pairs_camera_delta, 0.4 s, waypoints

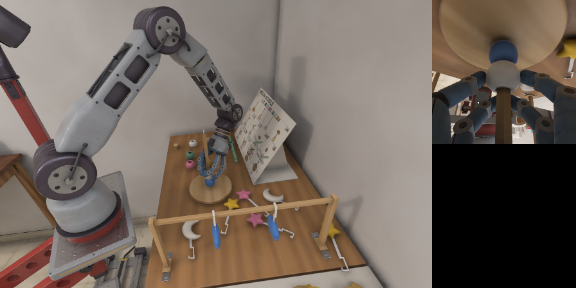R -36 113 843, -36 93 2, 76 30 -57, 39, tips 18 -28 146, 18 27 146, -18 7 146, -18 -7 146. Base. Camera 1382, -8 -84 -53

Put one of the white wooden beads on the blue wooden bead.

position x=+0 y=+2 z=+1 rotation rx=-0.4 ry=+0.2 rz=-0.5 grip=+15 thumb thumb_x=+0 thumb_y=-9 thumb_z=+0 index index_x=+0 index_y=+9 index_z=+0 middle middle_x=+0 middle_y=+13 middle_z=+0 ring ring_x=+0 ring_y=-13 ring_z=+0 | base forward=+0 left=+0 turn_left=+0.0
